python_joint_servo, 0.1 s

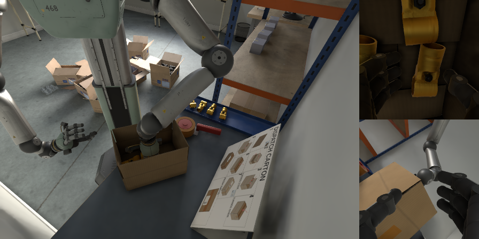R joints 20 26 -83 49 -37 94 11, 268 -49 146, -4 89 46, 43 -40 81, 50, tips 0 -34 145, 23 33 146, 0 33 147, -23 33 147. L joints 51 43 -101 98 -58 -25 152, 319 212 28, -14 -4 -99, -96 -23 15, 59, tips 0 43 145, 23 -33 146, 0 -33 147, -23 -33 147. Torso joints 927. Base. Camera 809 291 776, -69 7 -72, 6 100 4
right.servo_j([0.341, 0.462, -1.454, 0.856, -0.648, 1.649, 0.196])
right.gripper.move(0.050)
right.move_thumb(0.000, -0.034, 0.145)
right.move_index(0.023, 0.033, 0.146)
right.move_middle(0.000, 0.033, 0.147)
right.move_ring(-0.023, 0.033, 0.147)
left.servo_j([0.884, 0.758, -1.766, 1.714, -1.004, -0.440, 2.659])
left.gripper.move(0.059)
left.move_thumb(0.000, 0.043, 0.145)
left.move_index(0.023, -0.033, 0.146)
left.move_middle(0.000, -0.033, 0.147)
left.move_ring(-0.023, -0.033, 0.147)
torso.move(0.927)
base.move(0.000, 0.000, 0.000)

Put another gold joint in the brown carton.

right.gripper.move(0.051)
right.move_thumb(0.000, -0.035, 0.145)
right.move_index(0.023, 0.034, 0.146)
right.move_middle(0.000, 0.034, 0.147)
right.move_ring(-0.023, 0.033, 0.146)
left.servo_j([0.886, 0.762, -1.765, 1.724, -1.008, -0.444, 2.665])
left.move_thumb(0.000, 0.044, 0.144)
left.move_middle(0.000, -0.034, 0.147)
left.move_ring(-0.023, -0.032, 0.147)
